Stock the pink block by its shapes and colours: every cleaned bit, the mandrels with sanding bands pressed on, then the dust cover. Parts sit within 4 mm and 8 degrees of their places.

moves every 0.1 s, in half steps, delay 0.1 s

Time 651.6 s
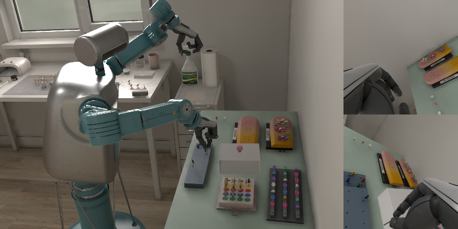C527 R521689558505600504583494555000t515537624i517554626m507543569e444633497 L510635655500600500400500491007t518469606i518437608m507457574e472627713

R563502411
R561500413
R561500411
R563502411
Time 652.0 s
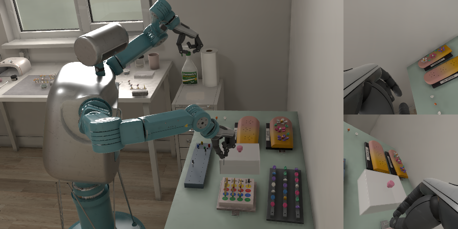C527 R533689542504600504583494555000t515537624i517554626m507543569e446636497 L510635655500600500400500491007t518469606i518437608m507457574e472627713

R561504413
R553522428
R538540446
R521544470
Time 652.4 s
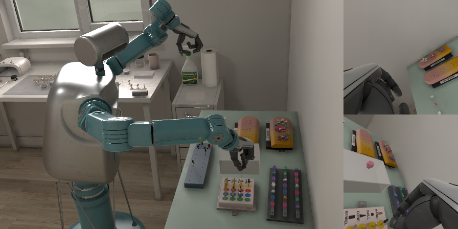C527 R547693523504600504583494555000t515537624i517554626m507543569e456639501 L510635655500600500400500491007t518469606i518437608m507457574e472627713

R507538489
R502524498
R500512500
R500504500
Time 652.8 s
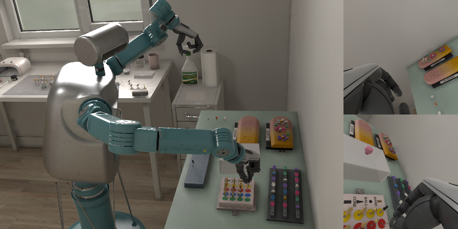C527 R548699520504600504583494555000t515537624i517554626m507543569e457641501 L510635655500600500400500491007t518469606i518437608m507457574e472627713

hold
hold
hold
R500502504
R501504508
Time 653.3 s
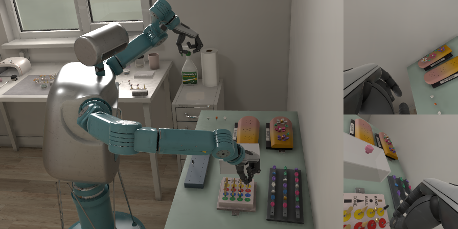C527 R548700520505600503583494555000t515537624i517554626m507543569e457641501 L510635655500600500400500491007t518469606i518437608m507457574e472627713

R503506508
R502506504
R504504502
R504504500
